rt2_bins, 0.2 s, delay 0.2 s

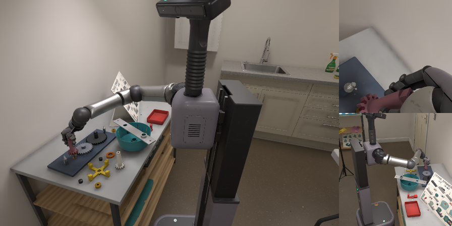R 613 -105 106, 0 0 -100, 94 -34 0, 15, tips 13 24 105, 20 51 106, 5 51 105, -8 34 51. Base. Camera 136 623 688, 0 -88 -47, -100 -1 3

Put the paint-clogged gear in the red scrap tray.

0 128 128 149 128 128 128 255 128 127 128 128 128 128 128 129 128 128 129 127 128 128 128
